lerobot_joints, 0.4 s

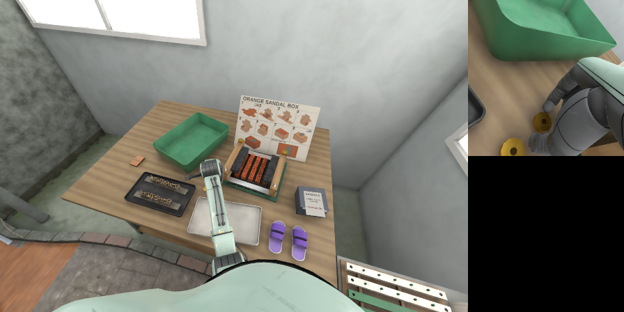R joints -41 17 93 -5 -73 8, 539 404 19, 0 0 -100, 84 54 0, 24, tips 20 26 148, 20 86 150, 8 52 90, -13 48 80. Torso joints 635. Base. Head 28 48. Camera 100 37 813, 59 31 -74, 47 -88 0
{"j1.pos": -41.2, "j2.pos": 16.7, "j3.pos": 92.8, "j4.pos": -5.4, "j5.pos": -73.0, "j6.pos": 8.2, "grip.pos": 21, "thumb_x.pos": 19.7, "thumb_y.pos": 26.3, "thumb_z.pos": 148.4, "index_x.pos": 20.0, "index_y.pos": 86.2, "index_z.pos": 149.9, "middle_x.pos": 8.1, "middle_y.pos": 52.5, "middle_z.pos": 89.5, "ring_x.pos": -13.4, "ring_y.pos": 48.4, "ring_z.pos": 79.6, "t1.pos": 634.7, "forward.pos": 0.0, "left.pos": 0.0, "turn_left.pos": 0.0, "pan.pos": 27.9, "tilt.pos": 47.9}

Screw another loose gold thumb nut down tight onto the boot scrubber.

{"j1.pos": -41.2, "j2.pos": 16.7, "j3.pos": 92.7, "j4.pos": -5.4, "j5.pos": -73.0, "j6.pos": 8.3, "grip.pos": 13, "thumb_x.pos": 18.8, "thumb_y.pos": 32.1, "thumb_z.pos": 148.4, "index_x.pos": 20.0, "index_y.pos": 79.0, "index_z.pos": 150.0, "middle_x.pos": 8.0, "middle_y.pos": 52.6, "middle_z.pos": 89.8, "ring_x.pos": -13.4, "ring_y.pos": 48.5, "ring_z.pos": 79.2, "t1.pos": 634.8, "forward.pos": -0.1, "left.pos": 0.0, "turn_left.pos": 0.0, "pan.pos": 27.9, "tilt.pos": 47.9}
